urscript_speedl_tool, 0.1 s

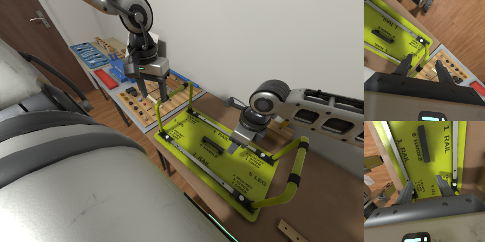R 188 380 209, 0 100 1, 66 -1 75, 60. L -92 258 320, 1 100 0, -94 1 34, 60. Base. Head 41 51. Camera 541, 0 77 64, 100 0 0

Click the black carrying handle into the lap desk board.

speedl(in_tool([-0.198, -0.053, -0.207, 0.00, 0.00, 0.00]), a=5) # right
rq_move(116) # right
speedl(in_tool([0.000, 0.000, 0.000, 0.00, 0.00, 0.00]), a=5) # left
rq_move(116) # left
set_base([0.000, 0.000, 0.00])
set_head([0.00, 0.00])
